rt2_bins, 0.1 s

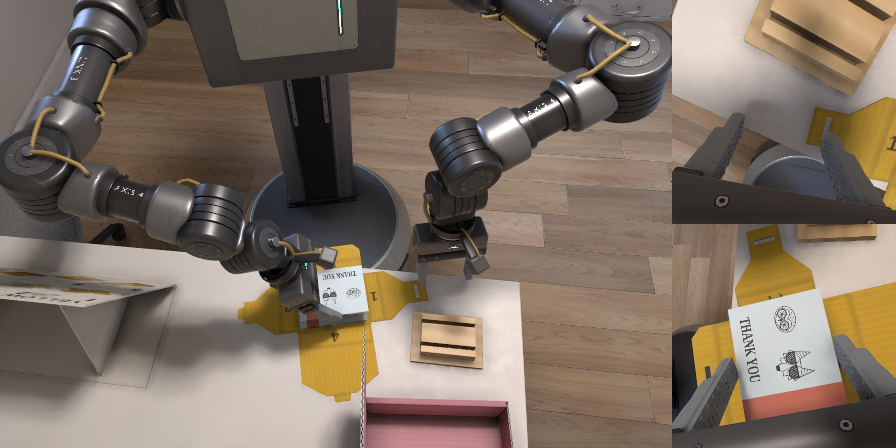R 520 11 56, -1 50 -87, 100 2 0, 87. L 511 212 45, 18 1 -98, 2 -100 0, 70. Base. Camera 902 29 905, -52 0 -86, 10 99 -5

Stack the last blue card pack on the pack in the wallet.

0 128 128 128 128 128 128 58 128 128 128 128 128 128 92 128 128 128
